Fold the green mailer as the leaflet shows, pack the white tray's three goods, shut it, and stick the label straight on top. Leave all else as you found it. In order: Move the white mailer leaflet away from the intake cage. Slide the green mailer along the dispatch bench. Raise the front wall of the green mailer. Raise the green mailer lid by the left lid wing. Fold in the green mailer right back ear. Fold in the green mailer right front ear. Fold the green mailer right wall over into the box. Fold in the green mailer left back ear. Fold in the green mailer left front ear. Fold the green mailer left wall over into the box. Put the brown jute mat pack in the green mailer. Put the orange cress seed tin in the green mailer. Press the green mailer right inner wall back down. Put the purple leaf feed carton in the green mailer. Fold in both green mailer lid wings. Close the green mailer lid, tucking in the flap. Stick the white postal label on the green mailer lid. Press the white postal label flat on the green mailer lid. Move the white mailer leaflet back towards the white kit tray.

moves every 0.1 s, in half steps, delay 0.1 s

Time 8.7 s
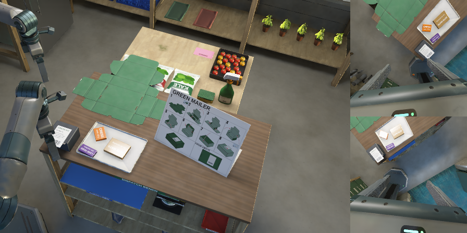C551 R409771425500600500551500414128e403719342 L371791535500600500550500414128e296739571

B521450526
B522447527
B523444528
B524441529
B525439531
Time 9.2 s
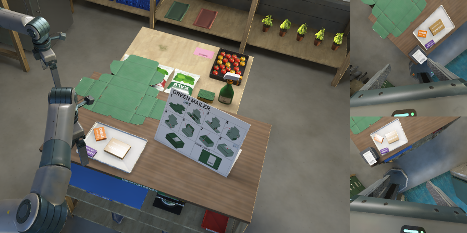C551 R433771420500600500559500419128e435719337 L384792526500600500559500419128e305738554

B526437532
B527434533
B529432534
B529431535
B529430535
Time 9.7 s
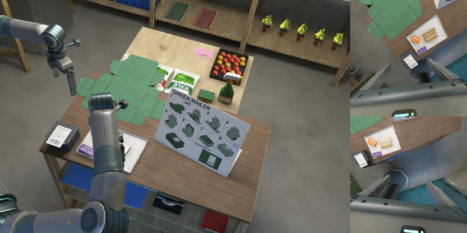C551 R463772417500600500568500427128e475719334 L401792516500600500568500427128e319738534

B530429535
B530429535
B530429535
B530429535
B530430536
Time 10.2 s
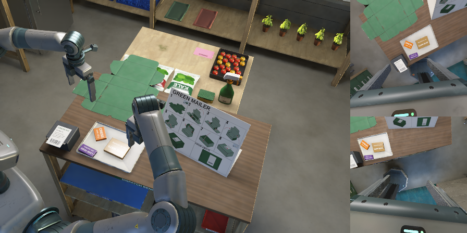C551 R496772418500600500577500437128e518719337 L421792508500600500577500437128e338738515

B529431535
B528432534
B528433533
B527435533
B526437532
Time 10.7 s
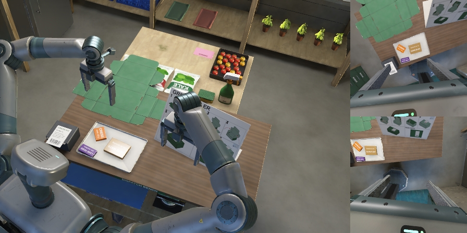C551 R526772423500600500585500447128e558719346 L441792502500600500585500447128e357738499

B525439530
B525441529
B523445528
B522448526
B520451524
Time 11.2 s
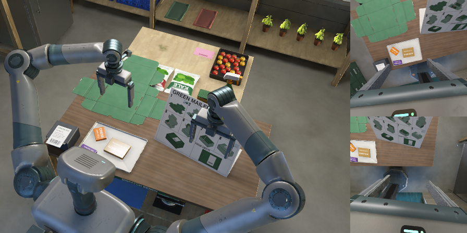C551 R551772430500600500590500456128e591719356 L458792500500600500590500456128e375738488

B519454523
B517458521
B515462519
B513467517
B511471515
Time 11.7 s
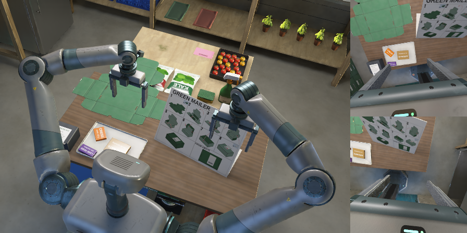C551 R568772436500600500593500463128e613719366 L470792499500600500593500463128e388738481

B510475512
B508479510
B506484508
B504489506
B503494503
